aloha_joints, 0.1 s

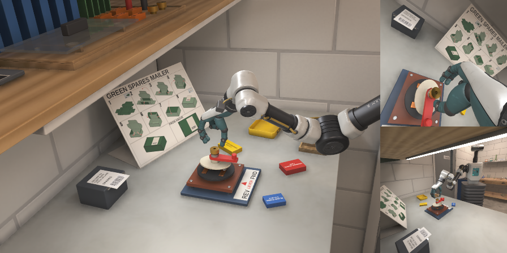R joints 33 31 95 3 -99 41, 518 -480 1022, 0 0 -100, 65 -76 0, 44, tips 15 17 124, 24 75 125, 6 77 125, -10 40 66, -22 39 60. Torso joints 377. Base. Camera 805 564 1620, -18 -88 -45, -97 24 -8
[0.568, 0.533, 1.652, 0.055, -1.733, 0.717, 0.46, 0.015, 0.017, 0.124, 0.024, 0.075, 0.125, 0.006, 0.077, 0.125, -0.010, 0.040, 0.066, -0.022, 0.039, 0.060, 0.377, 0.000, 0.000, 0.000]

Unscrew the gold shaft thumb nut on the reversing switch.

[0.563, 0.533, 1.654, 0.055, -1.730, 0.719, 0.27, 0.015, 0.025, 0.123, 0.024, 0.071, 0.124, 0.006, 0.073, 0.124, -0.010, 0.040, 0.065, -0.021, 0.040, 0.058, 0.377, 0.000, 0.000, 0.000]
